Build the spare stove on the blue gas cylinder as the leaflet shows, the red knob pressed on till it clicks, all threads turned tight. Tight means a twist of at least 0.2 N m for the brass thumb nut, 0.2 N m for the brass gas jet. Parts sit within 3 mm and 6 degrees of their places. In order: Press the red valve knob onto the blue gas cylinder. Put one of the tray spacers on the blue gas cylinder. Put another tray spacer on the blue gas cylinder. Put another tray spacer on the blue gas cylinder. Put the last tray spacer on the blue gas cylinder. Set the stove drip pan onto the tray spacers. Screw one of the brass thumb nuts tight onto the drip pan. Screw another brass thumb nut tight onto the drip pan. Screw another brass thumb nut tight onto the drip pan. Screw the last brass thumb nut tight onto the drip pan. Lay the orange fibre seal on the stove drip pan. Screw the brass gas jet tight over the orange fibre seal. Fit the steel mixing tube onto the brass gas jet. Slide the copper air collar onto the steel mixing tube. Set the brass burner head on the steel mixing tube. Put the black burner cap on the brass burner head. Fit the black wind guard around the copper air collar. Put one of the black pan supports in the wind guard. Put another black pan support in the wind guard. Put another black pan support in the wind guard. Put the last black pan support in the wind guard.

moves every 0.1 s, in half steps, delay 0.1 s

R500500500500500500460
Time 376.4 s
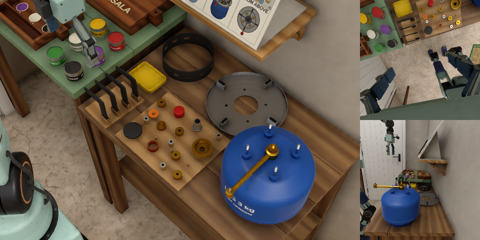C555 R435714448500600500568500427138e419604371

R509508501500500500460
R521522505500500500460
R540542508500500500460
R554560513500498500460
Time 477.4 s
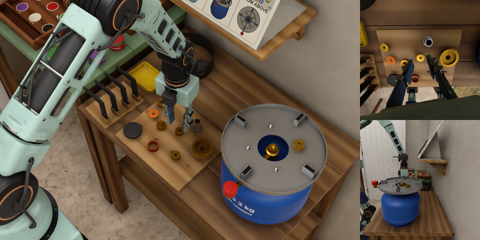C555 R494786445500600500586500449038e467641406

R502524499
R499532498
R499534498
R499530498
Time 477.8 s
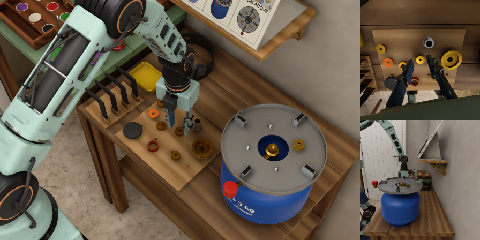C555 R494792444500600499586500449038e469646408

R500520500
R500508500
hold
R502500499500500500462
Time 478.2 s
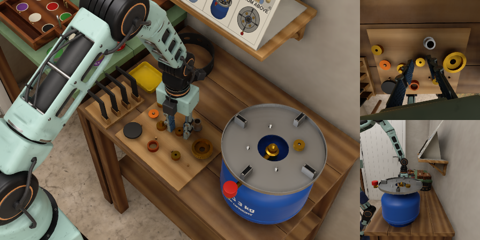C555 R494795444500600499586500449038e470648409

R500500500
hold
hold
hold
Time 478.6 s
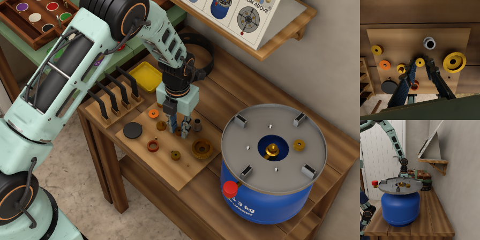C555 R494795444500600499586500449025e469648409

hold
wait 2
R500476500
R502452499500496500500
R505430490500484500500
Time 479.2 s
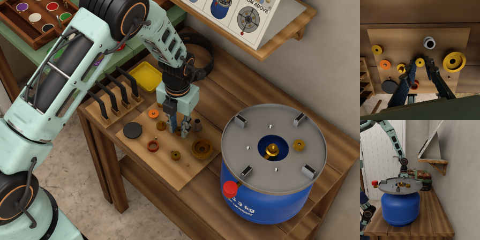C555 R494793444500600500586500449024e469646408

R511418479501468502500
R519408465501444502500
R525408454498422501500
R528408449498414501500
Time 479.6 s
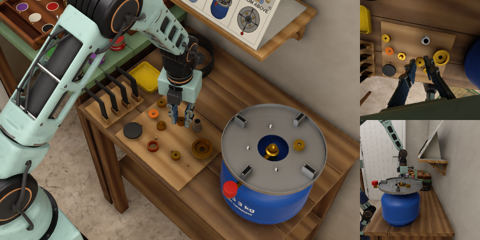C555 R497776440500600501596500472024e468634397

R529408446498414501500
R532408445500412500500
R537414445498414501500
R545420444498416501500
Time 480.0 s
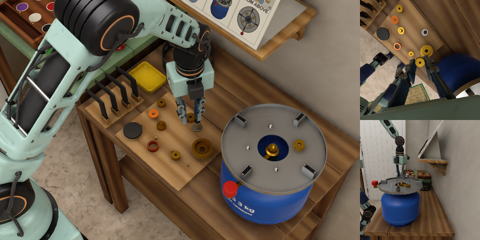C555 R503755429500600501593500537024e468622377

R553428441499414503500
R563436435499412503500
R571450434500414500500
R579464438500414500500
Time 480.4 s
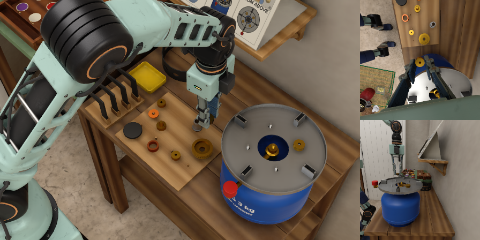C555 R516737414499600500544500590024e469617357

R578480440500420500500
R571498449500432500500
R554512462500450500500
R530522482499474498500
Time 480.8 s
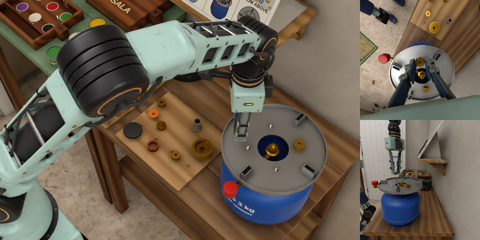C555 R530734403499600501495499600024e475621350

R509524496499492498500
R500516500
hold
hold
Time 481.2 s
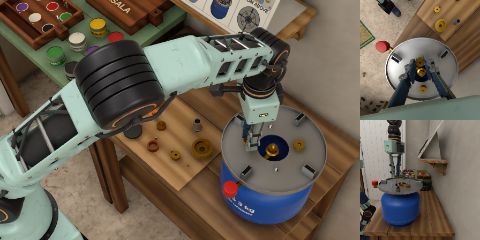C555 R534738400499600500483499599024e478624349

hold
R500502500
R500506500
R500510500
R500510500
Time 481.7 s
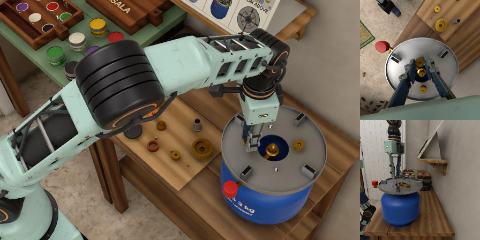C555 R534739400499600500483499599024e479624349

R500510500
R500510500
R500510500
R500510500
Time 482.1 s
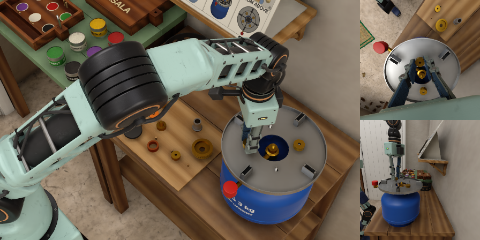C555 R534741400499600500483499599024e480625349

R500508500
hold
hold
R500502500500550500500
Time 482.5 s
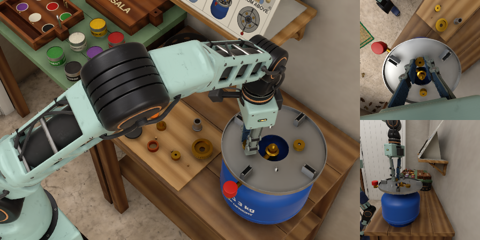C555 R534742400499600501483499599024e480626349

R500504500500598500500
R500504500498616501500
R500502500498616501500
R500502500498618501500
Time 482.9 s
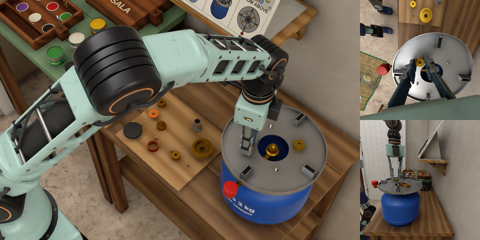C555 R534742400499600501550500587024e478624354

R500502500500618500500
R500502500500618500500
R500502500498618501500
R500502500498618501500
